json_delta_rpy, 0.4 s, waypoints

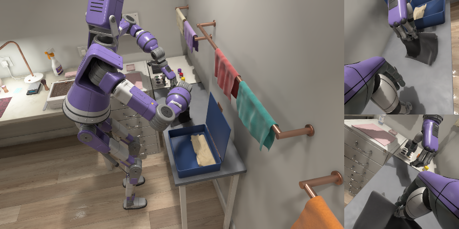R 394 16 821, -7 0 -100, 0 100 0, 0, tips 16 38 126, 22 53 126, 4 52 126, -13 47 121. L 367 215 838, -10 9 -99, -66 73 14, 36, tips 15 -21 125, 21 -72 125, 4 -72 126, -13 -73 122. Base. Camera 232 -1137 1757, 8 75 -65, 99 -16 -6

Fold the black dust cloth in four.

{"right": {"position": {"x": 0.1, "y": -0.1, "z": 31.2}, "rotation": {"roll": 0.0, "pitch": 0.4, "yaw": -0.2}, "thumb": {"thumb_x": 0.8, "thumb_y": 15.4, "thumb_z": -4.7}, "index": {"index_x": -1.3, "index_y": -9.9, "index_z": -3.0}, "middle": {"middle_x": -0.2, "middle_y": -3.7, "middle_z": -1.5}, "ring": {"ring_x": 0.1, "ring_y": 0.7, "ring_z": 0.8}}, "left": {"position": {"x": -0.1, "y": 0.0, "z": 0.0}, "thumb": {"thumb_x": 0.1, "thumb_y": 0.0, "thumb_z": 0.0}}, "base": {"forward": 0.0, "left": -0.1, "turn_left": 0.0}}
